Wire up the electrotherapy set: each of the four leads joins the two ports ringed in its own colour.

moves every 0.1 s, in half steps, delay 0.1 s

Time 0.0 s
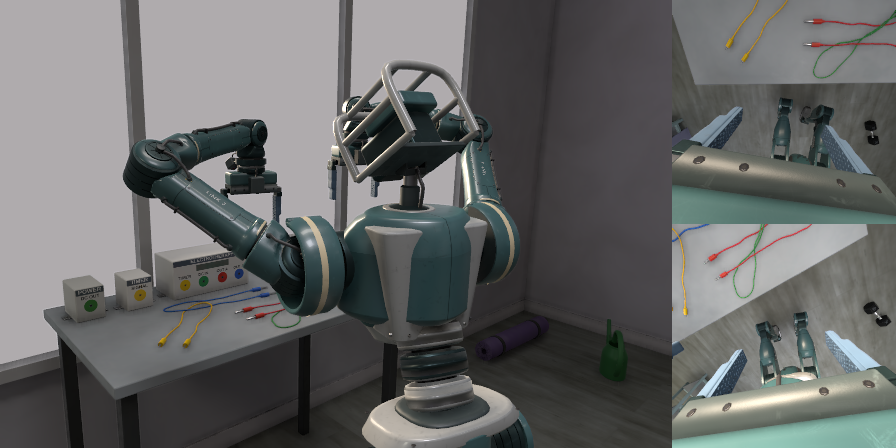C512 R512550575500600500588500547110e585509584 L451566547500600500587500549110e418524481

hold
B503498500
B510493501
B520485503
B529478504
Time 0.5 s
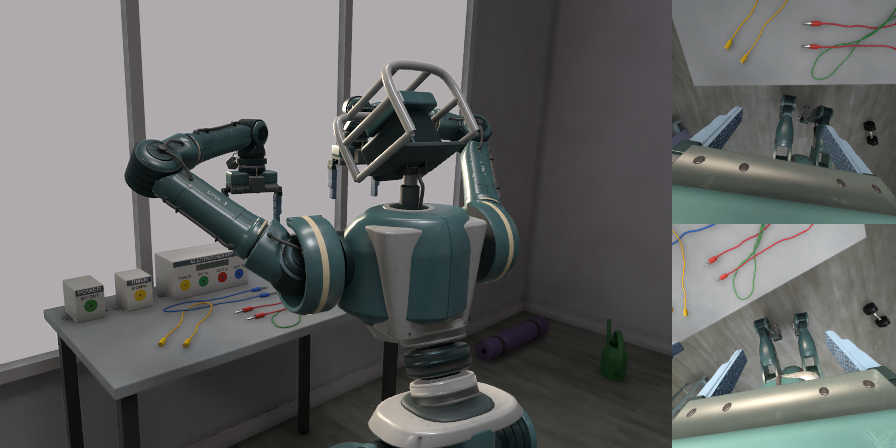C512 R512550582500600500588500548110e585509589 L452566554500600500587500549110e419524486

B536473505
B541470506
B543468506
B543468506
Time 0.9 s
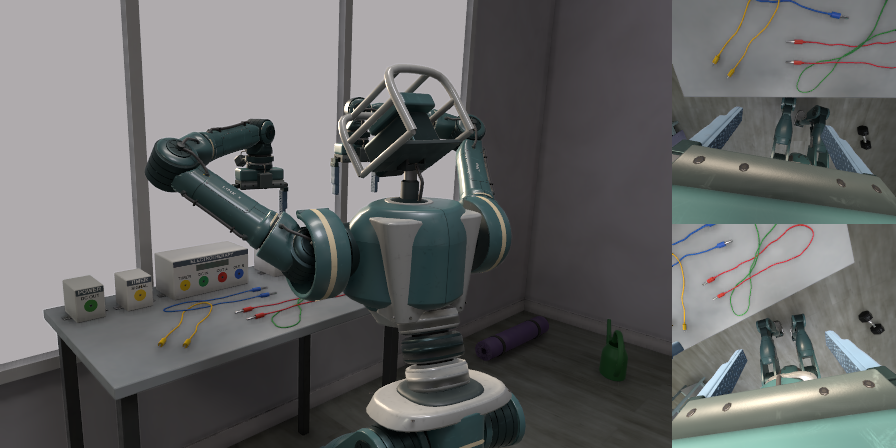C512 R514550601500600500587500549110e586509611 L453566572500600500586500551110e422524505

B541470505
B536474505
B528479504
B520485503
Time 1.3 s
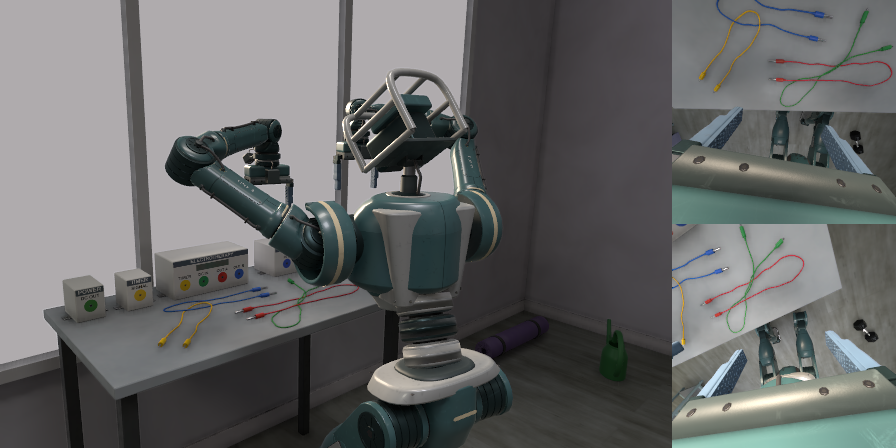C512 R515550621500600500586500551110e587509632 L455566591500600500585500552110e425524523

B511492501
hold
hold
hold
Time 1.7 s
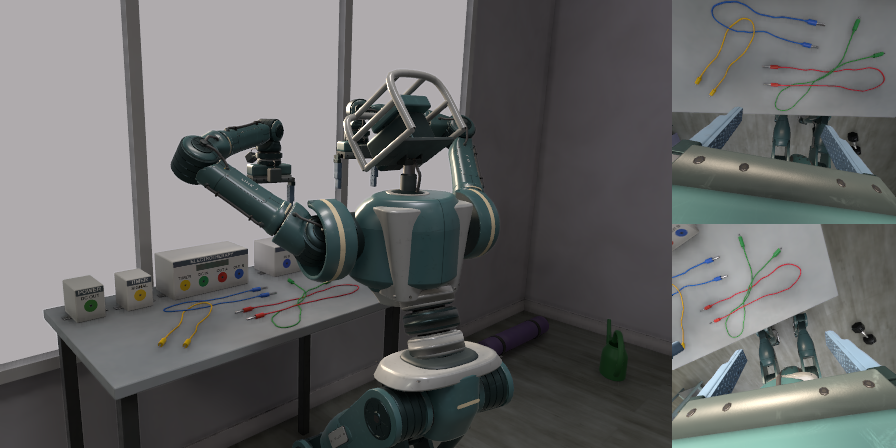C512 R515550624500600500586500551110e587509635 L455566594500600500585500552110e425524527

hold
hold
R509500505 L502508510501500501460
R522500514 L503518524503500503460
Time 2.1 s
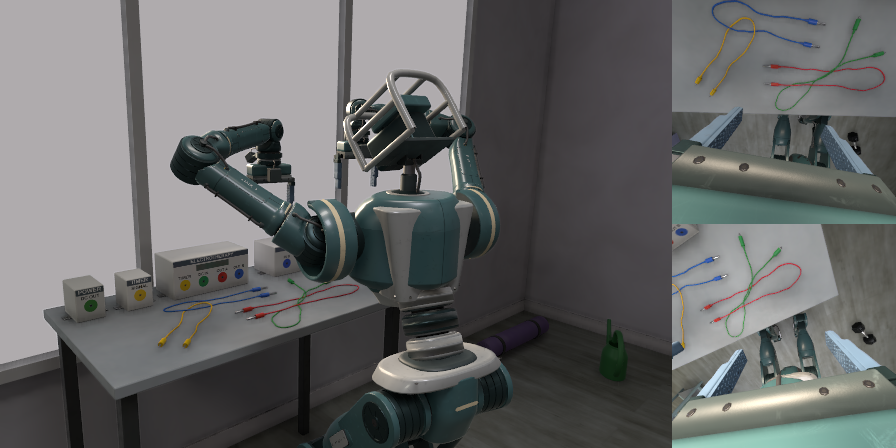C512 R515550624500600500586500551110e588509635 L455566594500600500585500552109e425524527

R540500528 L504536547504500504460
R557500538 L506550565507500504460
R572500549e570522512 L508560577509498505460
R582500555e577526507 L510564584510498507460
